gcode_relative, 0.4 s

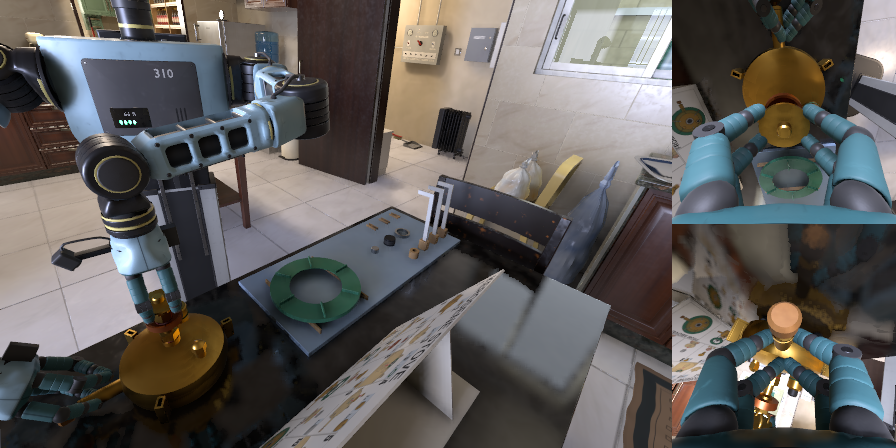R 494 -132 818, -5 78 -63, -88 -33 -34, 14, tips 18 -16 130, 19 15 130, -19 5 130, -19 -5 130. L 463 -21 940, -1 0 -100, -97 -23 0, 37, tips 19 27 130, 19 -27 131, -19 -26 130, -19 27 131. Base. Camera 892 77 1302, -78 37 -51, 40 92 5

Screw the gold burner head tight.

T1 G91 G1 X-0.3 Y-0.1 Z-0.1 A0.0 B0.0 C0.0 S0.0
T2 G91 G1 X0.1 Y-0.1 Z0.0 A0.1 B0.0 C-0.2 S22.7
